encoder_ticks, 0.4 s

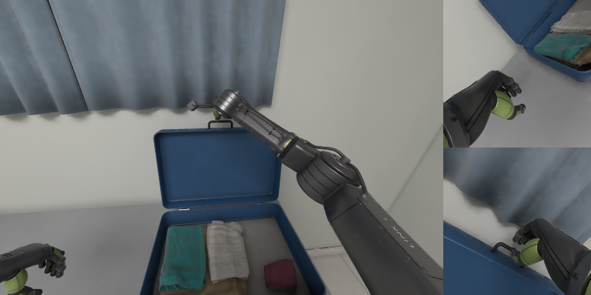R joints 96 12 -67 56 27 -59 50, 767 -84 1274, 61 -1 -79, 79 -4 61, 15, tips 16 34 122, 21 64 124, 4 65 124, -13 68 122, -28 70 109. L joints 71 99 -78 125 83 -46 9, 378 378 990, -1 0 -100, -94 33 1, 26, tips 15 -26 125, 21 -67 126, 4 -67 126, -13 -67 121, -28 -69 109. Torso joints 454. Base. Head -8 26. Camera 114 -11 1455, 89 -13 -44, -14 -99 0
3137,2182,1291,2683,2358,1381,2622,15,16,34,122,21,64,124,4,65,124,-13,68,122,-28,70,109,2852,3172,1159,3466,2988,1525,2154,26,15,-26,125,21,-67,126,4,-67,126,-13,-67,121,-28,-69,109,454,0,0,2048,1957,2345

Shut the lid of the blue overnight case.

3136,2183,1292,2684,2361,1381,2620,26,15,26,124,21,67,125,4,68,125,-13,69,122,-28,71,109,2852,3171,1160,3466,2987,1524,2155,26,15,-26,125,21,-67,126,4,-67,126,-13,-67,121,-28,-69,109,454,0,0,2048,1957,2345
